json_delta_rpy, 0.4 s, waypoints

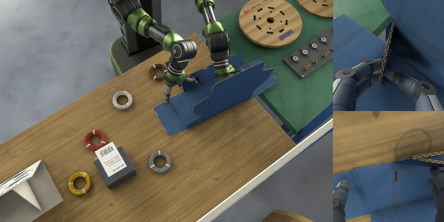R 603 -111 42, 20 21 -96, -4 98 20, 126, tips 0 -74 146, 12 75 147, -12 74 147. L 699 118 25, 55 42 -73, 60 -80 0, 0, tips 0 0 141, 12 -12 145, -12 -14 145. Base. Camera 1121 -449 1217, -36 19 -91, 45 89 0

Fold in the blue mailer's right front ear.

{"right": {"position": {"x": 35.7, "y": -30.9, "z": 66.4}, "rotation": {"roll": -0.5, "pitch": -1.4, "yaw": -0.2}, "thumb": {"thumb_x": 0.0, "thumb_y": -0.3, "thumb_z": -0.1}, "index": {"index_x": 0.0, "index_y": -0.6, "index_z": -0.2}}, "left": {"position": {"x": -0.7, "y": 1.0, "z": -16.6}, "rotation": {"roll": -0.7, "pitch": 1.0, "yaw": 0.3}, "thumb": {"thumb_x": 0.0, "thumb_y": -13.7, "thumb_z": -7.7}, "index": {"index_x": 0.0, "index_y": 13.8, "index_z": -6.6}, "middle": {"middle_x": 0.0, "middle_y": 18.4, "middle_z": -5.6}}, "base": {"forward": 0.0, "left": -0.2, "turn_left": 0.0}}
